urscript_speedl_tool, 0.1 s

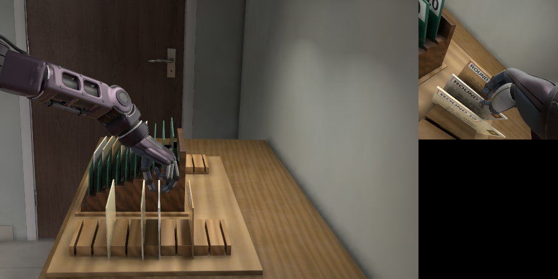R -90 381 1004, 0 100 0, 100 0 9, 12, tips 12 27 104, 20 52 105, 5 52 105, -8 34 55, -18 33 50. Base. Camera 521, 1 26 96, 100 -4 0

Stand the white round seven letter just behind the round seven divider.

speedl(in_tool([0.000, 0.000, 0.041, 0.00, 0.00, 0.00]), a=5)
rq_move(243)
set_thumb([0.000, 0.026, 0.000])
set_index([0.000, -0.020, 0.000])
set_middle([0.000, -0.025, 0.000])
set_ring([0.000, 0.000, 0.000])
set_little([0.000, 0.000, 0.000])
set_base([0.000, 0.000, 0.00])
